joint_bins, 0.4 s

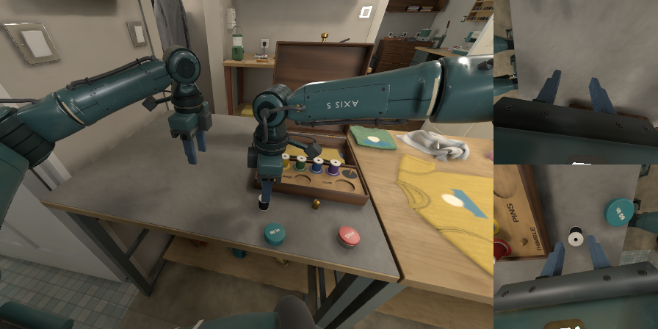R joints 113 5 -110 86 -65 75 155, 438 39 66, 0 1 -100, -99 -14 0, 39. L joints 93 45 -77 94 93 -106 -41, 485 229 115, 0 1 -100, 100 -1 0, 49. Torso joints 254. Base. Head 12 38. Camera 114 18 394, 77 16 -61, 21 -98 0

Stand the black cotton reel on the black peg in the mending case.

119 126 121 129 120 118 131 92 128 128 128 128 128 128 128 113 128 128 128 128 128 128
